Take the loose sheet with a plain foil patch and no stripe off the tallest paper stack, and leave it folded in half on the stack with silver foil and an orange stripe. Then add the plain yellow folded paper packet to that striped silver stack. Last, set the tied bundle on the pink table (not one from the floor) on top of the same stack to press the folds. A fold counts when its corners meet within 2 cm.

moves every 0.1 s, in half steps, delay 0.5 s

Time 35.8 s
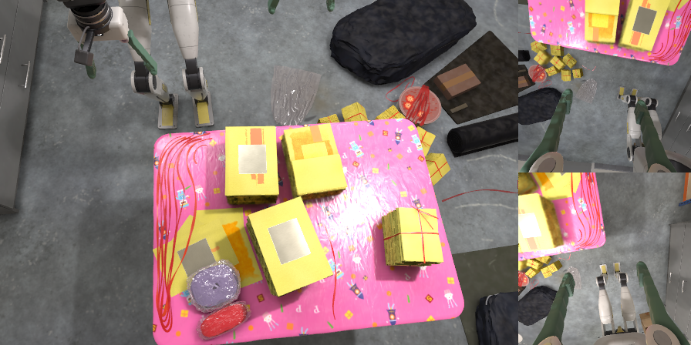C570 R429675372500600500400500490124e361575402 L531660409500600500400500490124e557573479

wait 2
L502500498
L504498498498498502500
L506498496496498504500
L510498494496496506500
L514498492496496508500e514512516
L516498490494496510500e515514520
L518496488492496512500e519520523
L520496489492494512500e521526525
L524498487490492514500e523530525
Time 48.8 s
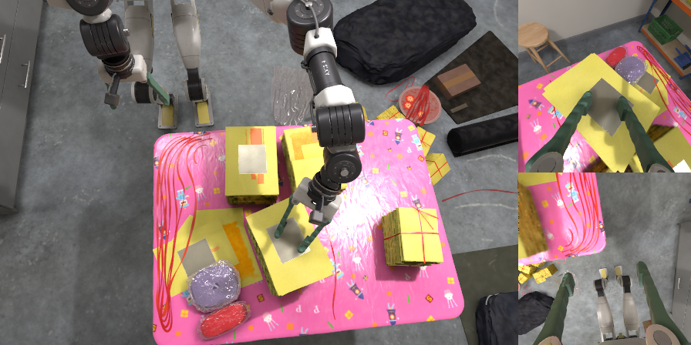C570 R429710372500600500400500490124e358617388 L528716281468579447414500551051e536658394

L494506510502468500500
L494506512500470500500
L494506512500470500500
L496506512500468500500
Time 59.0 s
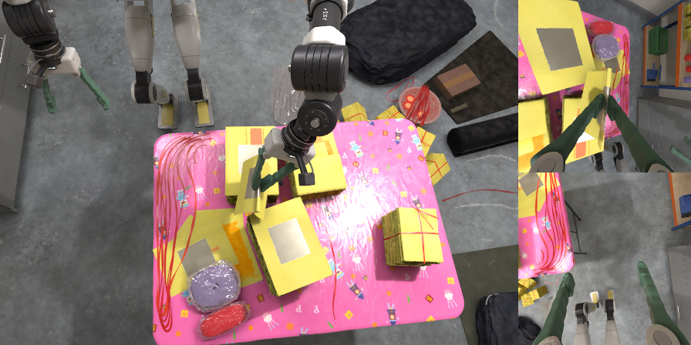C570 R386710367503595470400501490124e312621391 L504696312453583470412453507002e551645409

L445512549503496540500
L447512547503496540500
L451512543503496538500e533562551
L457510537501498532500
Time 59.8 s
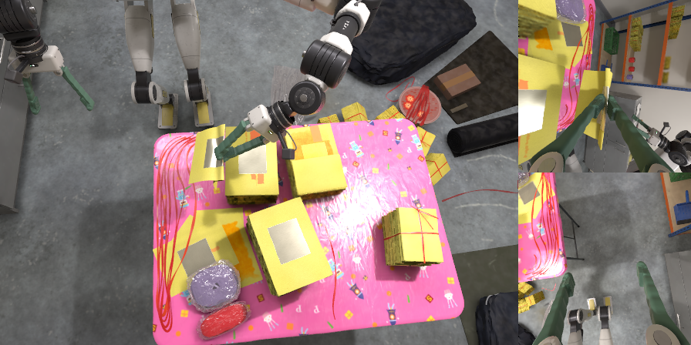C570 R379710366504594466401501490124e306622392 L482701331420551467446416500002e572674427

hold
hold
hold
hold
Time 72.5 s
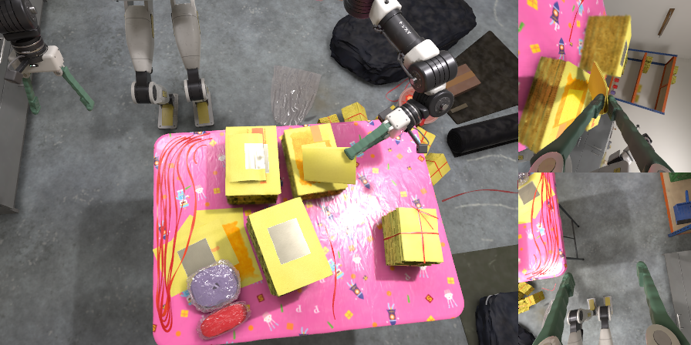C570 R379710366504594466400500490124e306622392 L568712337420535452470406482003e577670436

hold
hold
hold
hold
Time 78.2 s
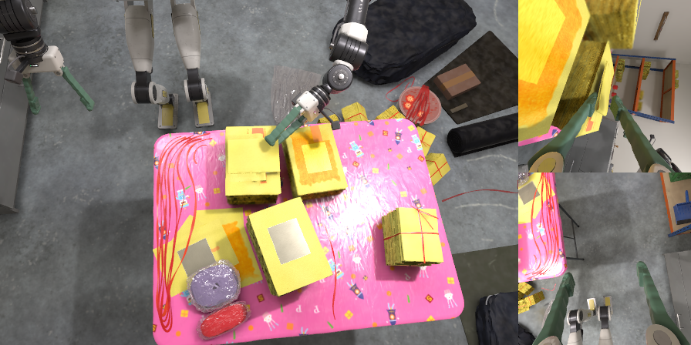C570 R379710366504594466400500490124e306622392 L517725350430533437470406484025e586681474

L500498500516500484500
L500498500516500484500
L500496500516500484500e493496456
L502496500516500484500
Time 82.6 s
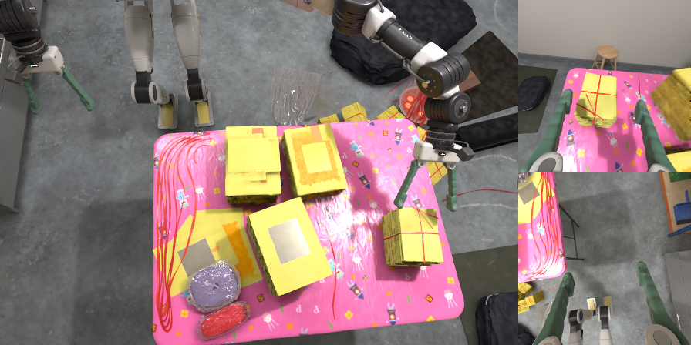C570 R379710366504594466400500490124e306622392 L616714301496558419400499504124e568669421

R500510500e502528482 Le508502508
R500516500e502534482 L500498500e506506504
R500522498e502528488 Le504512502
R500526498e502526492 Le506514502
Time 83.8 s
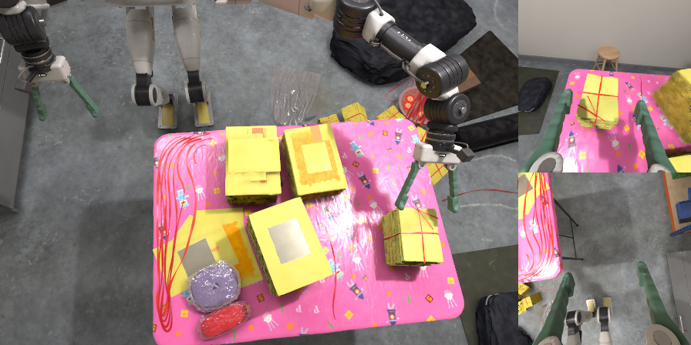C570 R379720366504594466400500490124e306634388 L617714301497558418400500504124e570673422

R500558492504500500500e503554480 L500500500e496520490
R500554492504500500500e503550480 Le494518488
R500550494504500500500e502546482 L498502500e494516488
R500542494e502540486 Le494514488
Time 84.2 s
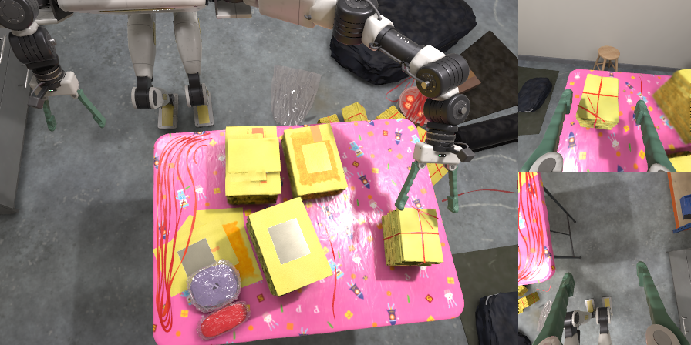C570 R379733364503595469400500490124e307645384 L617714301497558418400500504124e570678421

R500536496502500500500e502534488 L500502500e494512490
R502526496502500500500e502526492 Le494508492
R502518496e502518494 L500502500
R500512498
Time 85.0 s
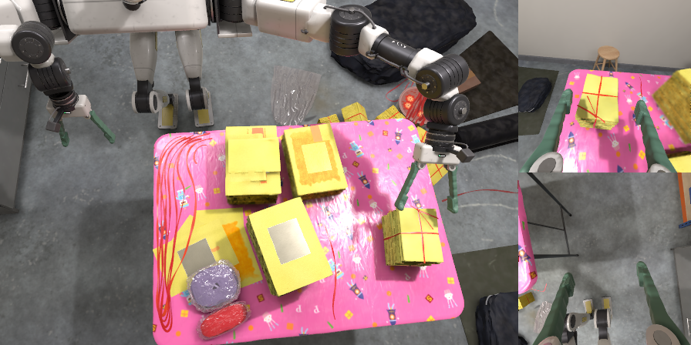C570 R380752361503596473400500490124e308665377 L617714300497558418400500504124e569685417

L507526466502498500500
L505538456
L503548456
L505556462502500500500
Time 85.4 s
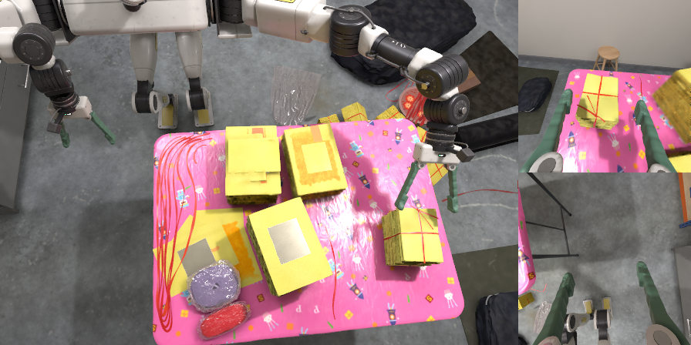C570 R380753361503596473400500490124e308666377 L617714301497558418400500504124e569685417

L503552466
L499542468
L503532470
L503528470
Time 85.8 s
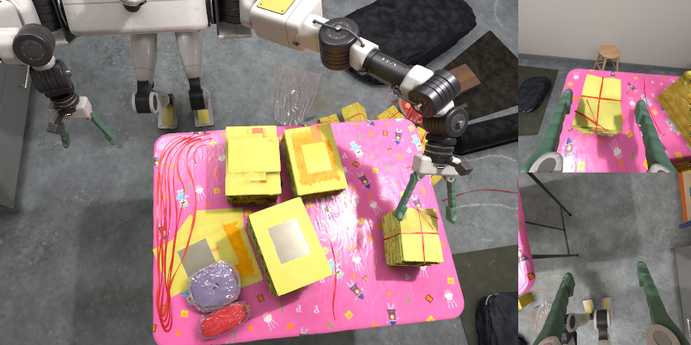C570 R379753361503596474400500490124e308666376 L618720294497559419400500503124e561686406

L501526470
L499520476
hold
hold
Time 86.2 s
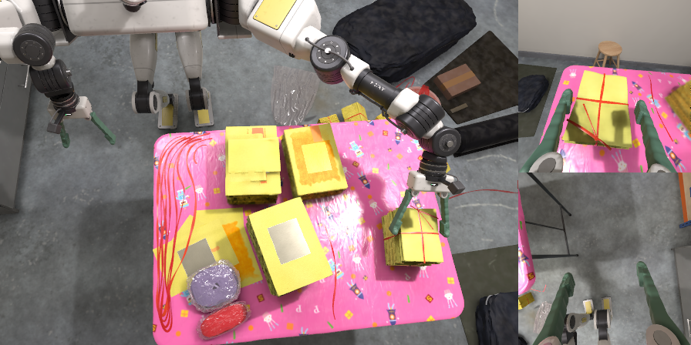C570 R379753361503596473400500490124e308666377 L618730287497560420400500504124e558694400

hold
hold
hold
hold
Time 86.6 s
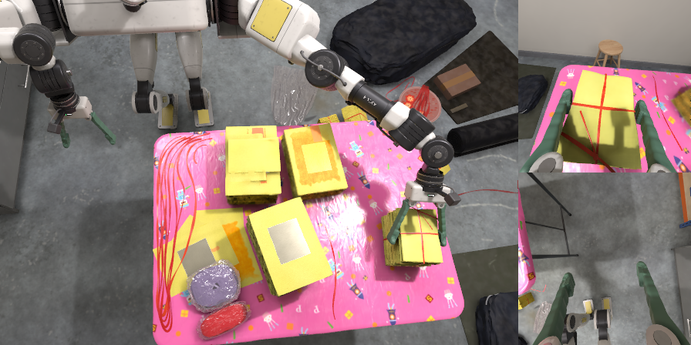C570 R380753361503596474400500490124e308666377 L618735282497560420400500504124e556702397

L502502500
hold
hold
hold
L500500500500500500460
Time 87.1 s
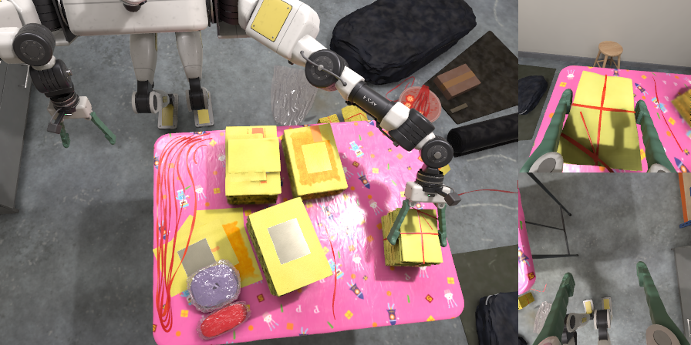C570 R380753361503596473400500490124e308666377 L618735282497559419400500503124e557702397

L500500500500500500460
L500500500500500500460
L500500500500500500490
L500500500500500500490
L500500500500500500490
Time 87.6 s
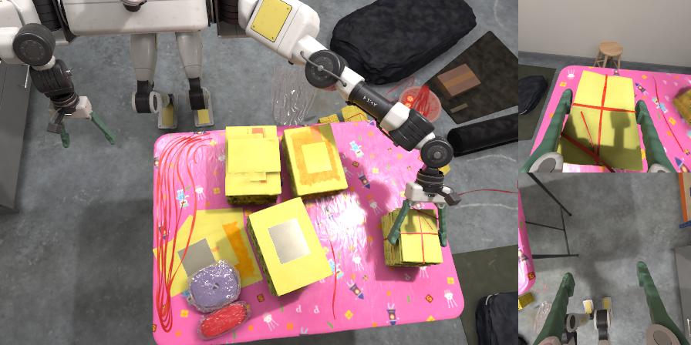C570 R379753361503596473400500490124e308666377 L618735282497559419400500503124e557702397

hold
hold
hold
hold
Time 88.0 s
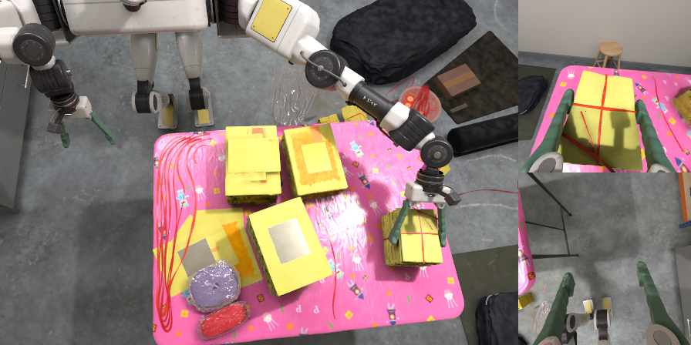C570 R380753361503596473400500490124e308666377 L618735282497559419400500503119e557702397

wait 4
L500486506
L500472514e500468504
L495462526e511446522
L487462536500502500500e527442541
L481474542e544454559
L475488543502506500500e554476573
L471494547e560502580
L469494551500508502500
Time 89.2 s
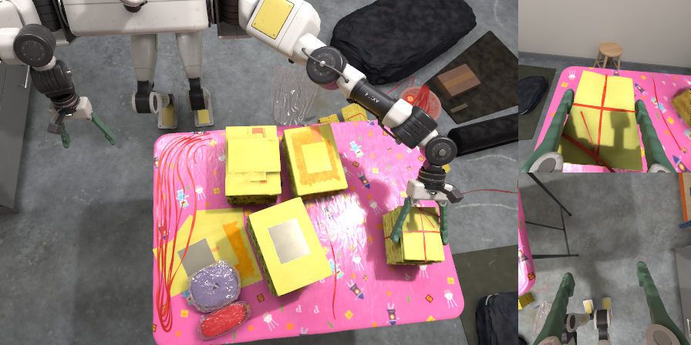C570 R380753361503596474400500490124e308666377 L618732284497559419400500503119e557700397

L466488557500508502500
L470492557500508500500
L473492547e529524557
L479496531500504502500
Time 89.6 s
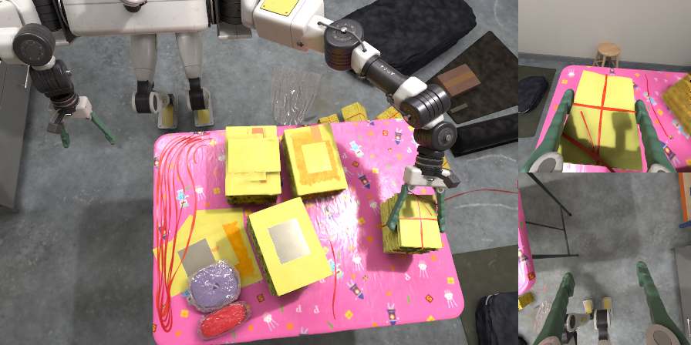C570 R380753361503596474400500490124e307666377 L614728293496559420400500505119e569692414

L490498516
hold
hold
hold
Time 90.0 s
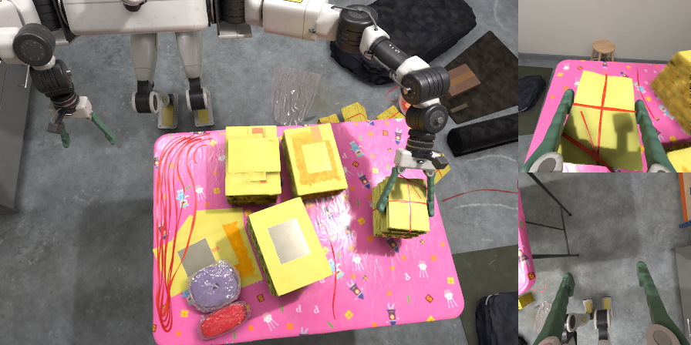C570 R380753361503596474400500490124e308666377 L608727303493559420400501509119e577695428

hold
hold
L498496498
hold
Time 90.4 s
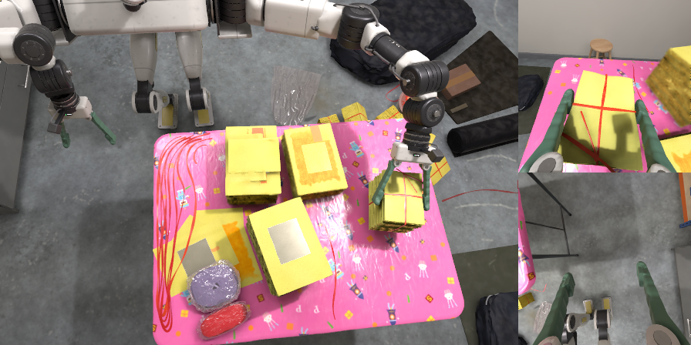C570 R380753361503596474400500490124e308666376 L606727306492559420401500510119e580698433

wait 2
R500496502 L498494502
R500486502e500488504 L498482502e496496494
R498472502e500472508 L500466504e492486488
R498456502e500458512 L498452504e490470486
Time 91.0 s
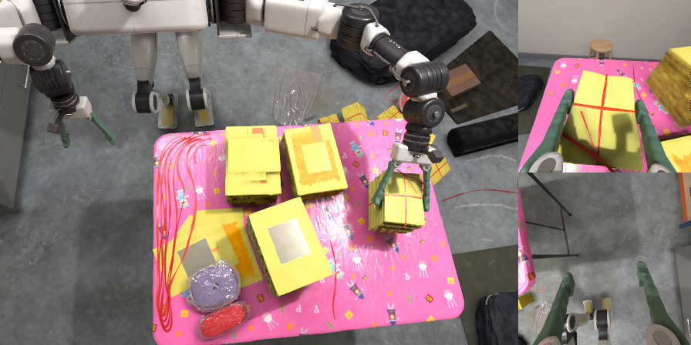C570 R380753361503596474400500490124e308666376 L606727306492559420401500510119e580697432

R500446502e500452514 L498442504e486460486
R500442502e500452514 L500438504500500500500e484454484
R500450500e500456512 L500446500e486454488
R498462502e500462508 L498456500e488458492
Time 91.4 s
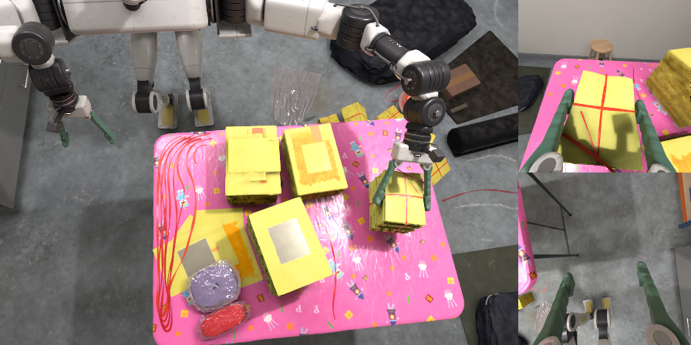C570 R380751361503596474400500490124e308665377 L606724306492559420401500510119e579697432

R498462502e500462508 L500458502e488458494
R500458500498500500500e500458510 L500456500e488452492
R500462500e502464508 L500460502e488456492
R500468500e502468506 L498466502e490462494
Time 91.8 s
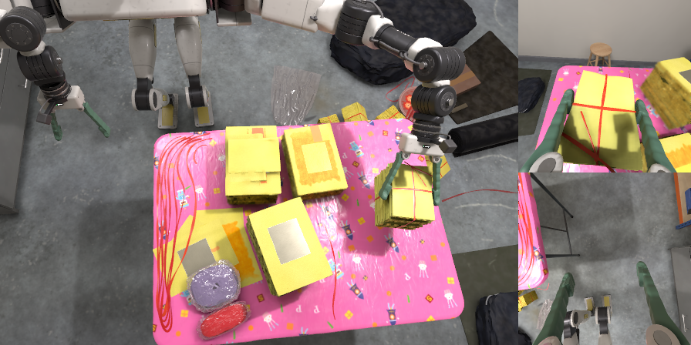C570 R380739361503596473400500490124e307655380 L606712306491559419401500511119e577689429

R500468500e500464508 L498466500e488460492
R500466500e503436522 L500462500e486456492
R500464500e509394546 L500462500e484450490
R498468502500500500500e511398544 L500468500e484454490
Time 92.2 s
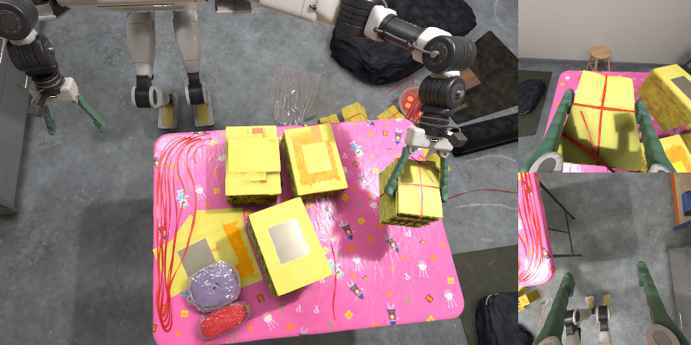C570 R380731362503596473400500490124e307646382 L606704306491559419401500511119e574680427

R498478502e505442524 L500484500e486468490
R498494500 L500498498
hold
hold
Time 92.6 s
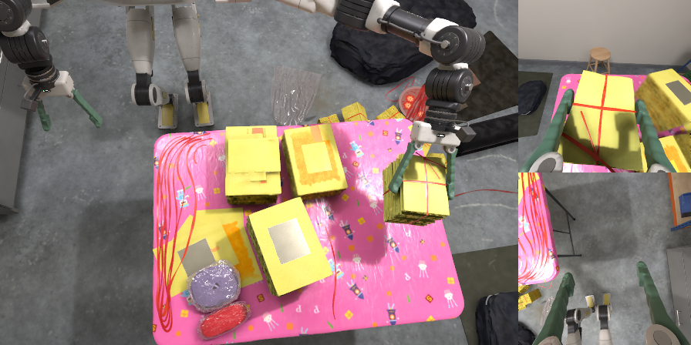C570 R380724361502596473400500490124e308637385 L606696306491559419401500511119e572671425

hold
L498492504
L492496506502504500500
L478498513502510500500
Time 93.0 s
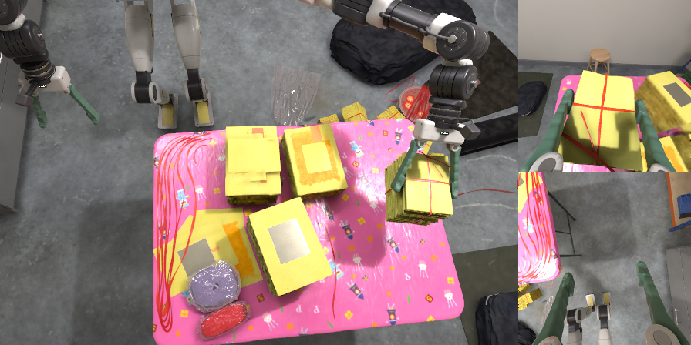C570 R379721361502596473400500490124e309623390 L606695305491559420401500510119e569665423

L461494525500516500500
L449494539500522500500
L437496546500528500500e527516547
L425496550500532500500e529508553
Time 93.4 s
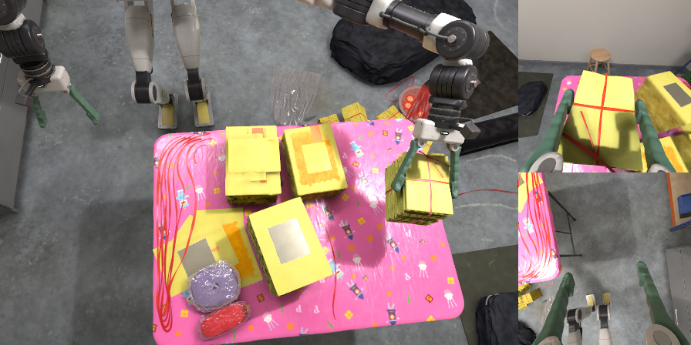C570 R379720361502596473400500490124e309623391 L606694306491559420401500511119e569665423

L414498556500536500500e527502551
L412496560500538500500e521494549
L412498560500538502500e519488543
L412500558502538502500e511484532
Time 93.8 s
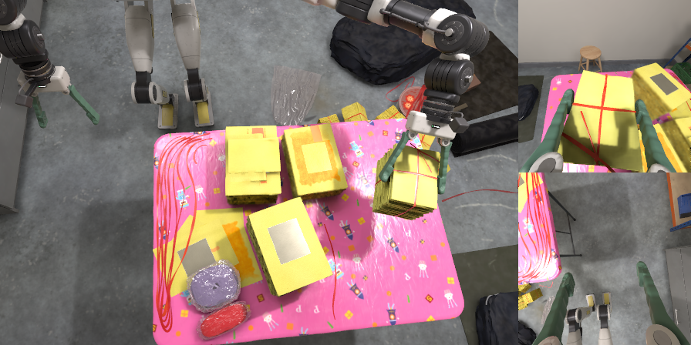C570 R379720361502596473400500490124e309623391 L597694311481559422403500523119e572668428

L411496552502540500500e505482520
Re500500502 L407496544500538500500e502482510
L403496537500538500500e498484498
L399492529500538500500e490480484
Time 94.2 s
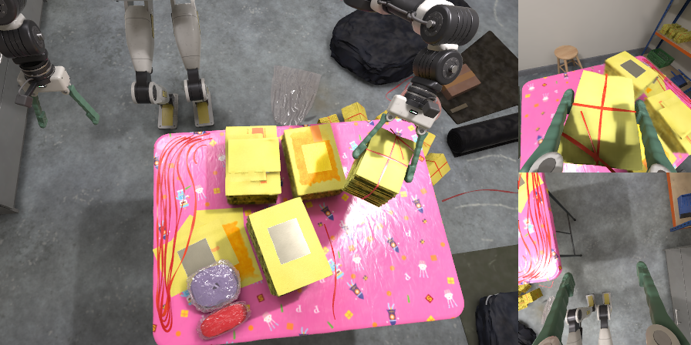C570 R379720361502596473400500490124e309623391 L579694322462559429412501547119e578669439

L399502527502538500500e489482476
L395498519500538500500e485480472
L396496517500538500500e481480461
L396496517500538500500e479476457
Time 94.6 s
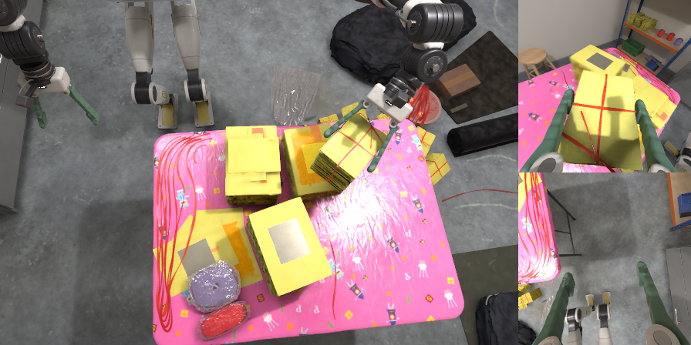C570 R379720361503596473400500490124e309624391 L560694332444559442428500569119e580667445

L397500519500536500500e475480459
L398496517500536500500e473478453
L402496517500536500500e467478449
L408500518502532500500e469476453
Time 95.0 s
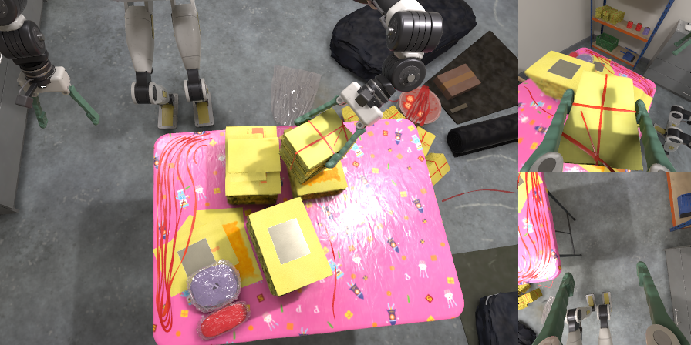C570 R379720361502596473400500490124e309623391 L538694337430559459450500586119e578664441

L420502514500528500500e471478461
L440508512500522500500e477486469
L462522509500516500500e487500478
L482530504e496512490
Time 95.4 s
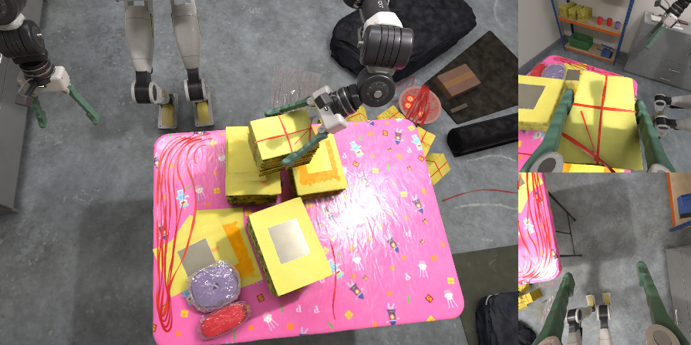C570 R379720361502596473400500490124e309622391 L516694340422559480475500597119e573659432

L496532502
L502524502
L502522502
L500516500
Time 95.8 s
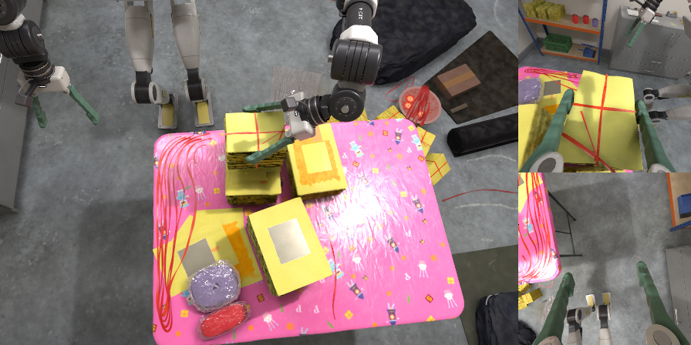C570 R379720361502596473400500490124e309623391 L500696343419559496494499600119e567656423

L500514500
hold
hold
L500500500
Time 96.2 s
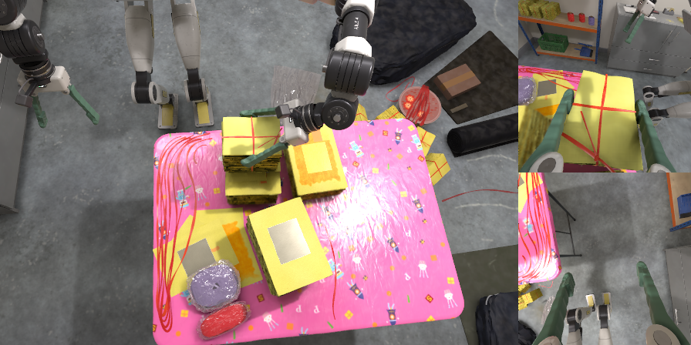C570 R379720362502596473400500490124e309623391 L498703343419559497496500600119e567659422

hold
hold
hold
L500502500
L500504498
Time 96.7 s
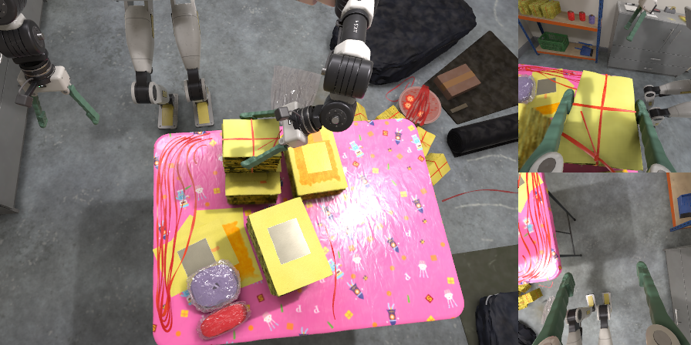C570 R379720361502596473400500490124e309623391 L498705343419559497496500600119e568660422

L500504498
hold
hold
hold
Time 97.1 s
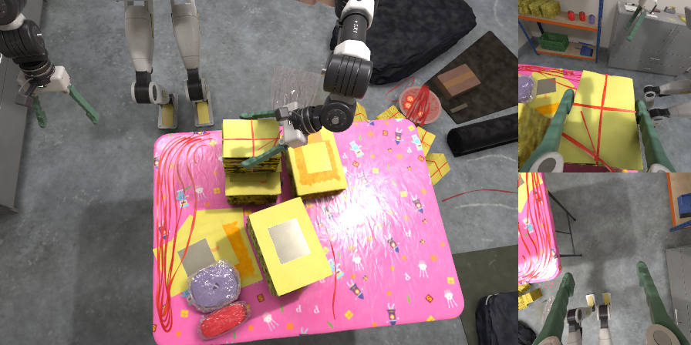C570 R379720361502596473400500490124e309623391 L498706343419559497496500600119e568661422

hold
L500498500500500500500
hold
hold
hold
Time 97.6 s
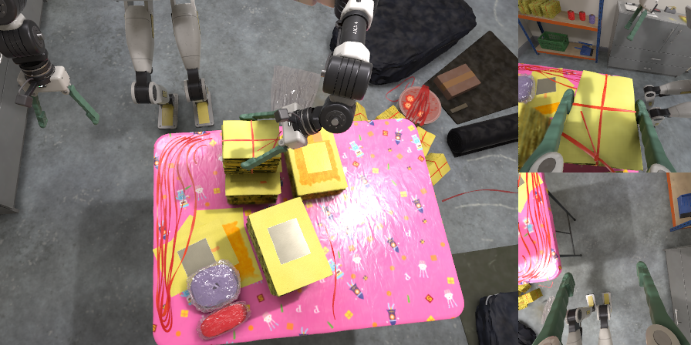C570 R379720361502596473400500490124e309623391 L498706343419559497496499600119e567661422

L500500500500500500510
hold
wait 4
L504498500
L514490502
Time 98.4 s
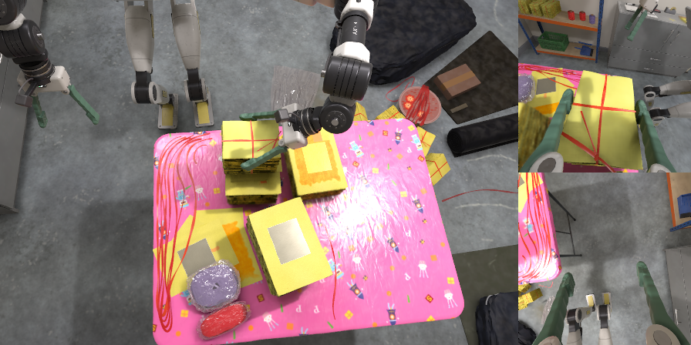C570 R379720361502596473400500490124e309623391 L498706342419559497496499600124e567661422

L524480503
L532472501498500500500
L534466501
L532462501e486458502
L530458501e482448502
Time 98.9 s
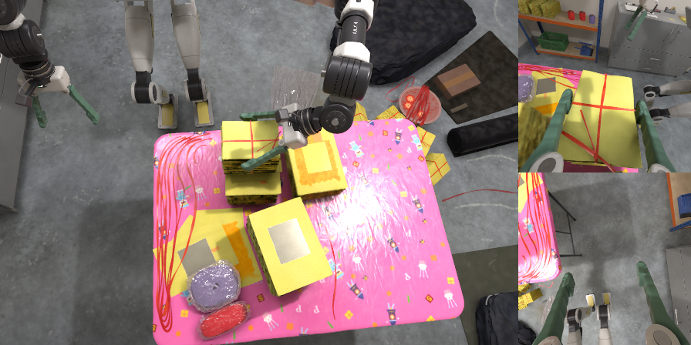C570 R379720361502596473400500490124e309623391 L499706343419559497496499600124e567661422

L530448501e476440501
L530444501e472436501
L524446501e470440501
L518458500
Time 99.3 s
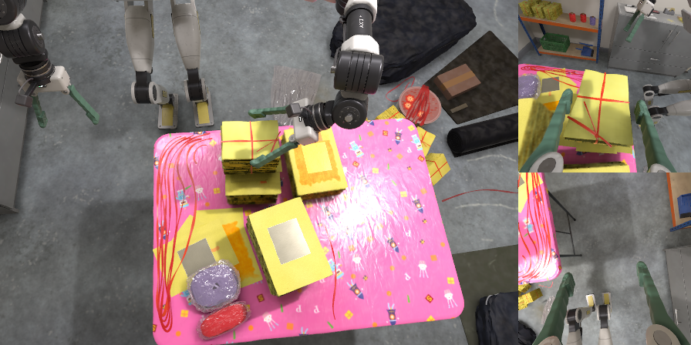C570 R379720361502596473400500490124e309622391 L506699343419559496495500600124e566654423

L510480500
hold
hold
hold
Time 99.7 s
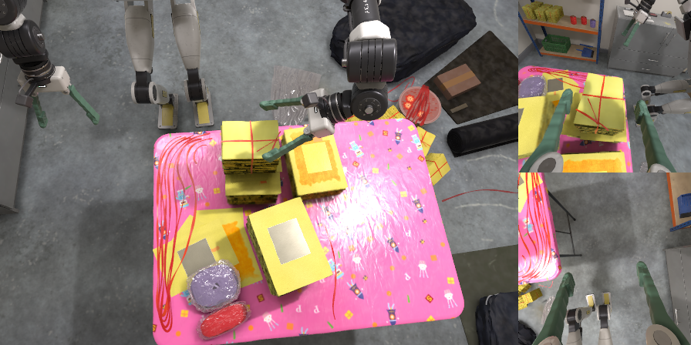C570 R379720361502596473400500490124e309623391 L512690343419559497496500600124e563644423

hold
hold
L500502500
L502502500
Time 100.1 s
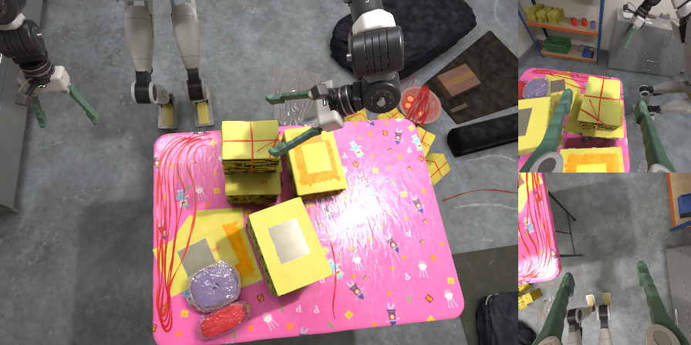C570 R379720361502596473400500490124e309623391 L514684343419559496496500600124e560638423

hold
hold
hold
hold
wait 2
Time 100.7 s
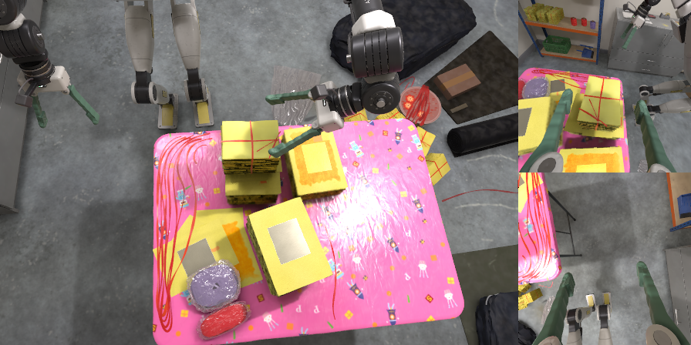C570 R379720361502596473400500490124e309623391 L514685343419559497496500600124e560639423

hold
hold
hold
hold
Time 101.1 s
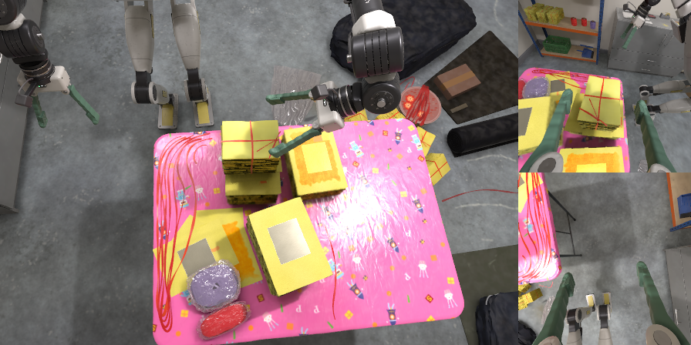C570 R379720361502596473400500490124e309623391 L514685343419559497496500600124e560638423

hold
hold
hold
hold
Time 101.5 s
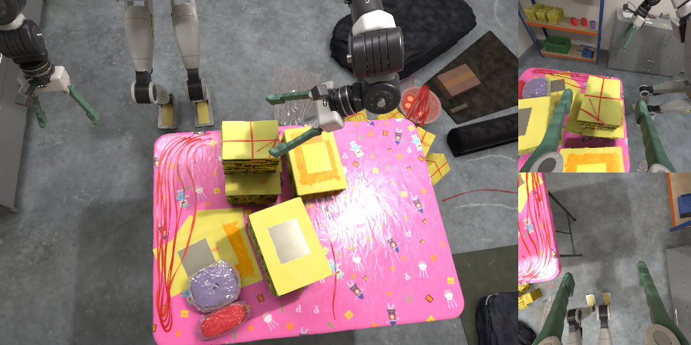C570 R379720361502596473400500490124e309623391 L514685343419559497496500600124e560638423

done
